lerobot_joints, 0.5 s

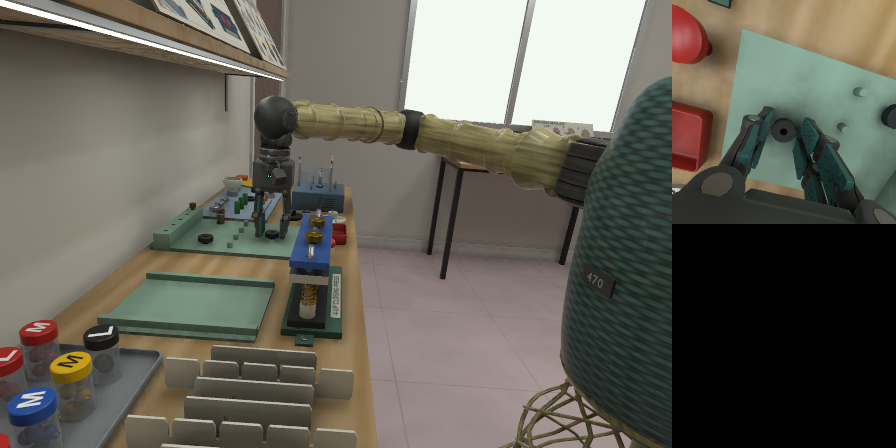R joints 97 64 88 111 -86 -93 -39, 684 -351 34, 1 0 -100, 100 -8 1, 38. Torso joints 445. Base. Camera 616 493 315, -8 -95 -30, -100 6 7
{"j1.pos": 96.6, "j2.pos": 64.3, "j3.pos": 88.0, "j4.pos": 111.0, "j5.pos": -86.3, "j6.pos": -92.5, "j7.pos": -38.7, "grip.pos": 33, "t1.pos": 445.3, "forward.pos": 0.0, "left.pos": 0.0, "turn_left.pos": 0.0}

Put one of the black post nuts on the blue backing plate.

{"j1.pos": 96.6, "j2.pos": 64.2, "j3.pos": 87.9, "j4.pos": 110.9, "j5.pos": -86.1, "j6.pos": -92.6, "j7.pos": -39.1, "grip.pos": 20, "t1.pos": 445.3, "forward.pos": 0.0, "left.pos": 0.0, "turn_left.pos": 0.0}
